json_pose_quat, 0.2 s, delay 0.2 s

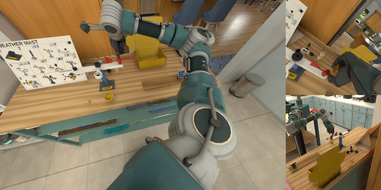R 559 -292 243, 2 -1 -100, 85 -53 2, 16, tips 15 24 124, 15 66 126, 6 44 65, -10 42 59, -21 41 53. Base. Head -44 56. Camera 105 -54 557, 41 -38 -83, -69 -73 0
{"arm": {"position": [0.559, -0.292, 0.243], "rotation": [0.008, 0.875, 0.484, 0.007], "gripper": 0.016, "thumb": [0.015, 0.024, 0.124], "index": [0.015, 0.066, 0.126], "middle": [0.006, 0.044, 0.065], "ring": [-0.010, 0.042, 0.059], "little": [-0.021, 0.041, 0.053]}, "base": [0.000, 0.000, 0.000], "head": [-0.759, 0.975]}

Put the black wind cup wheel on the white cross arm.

{"arm": {"position": [0.559, -0.291, 0.283], "gripper": 0.021, "thumb": [0.015, 0.021, 0.124], "index": [0.015, 0.072, 0.126], "middle": [0.006, 0.042, 0.071], "ring": [-0.010, 0.042, 0.063], "little": [-0.022, 0.041, 0.058]}, "head": [-0.757, 0.975]}
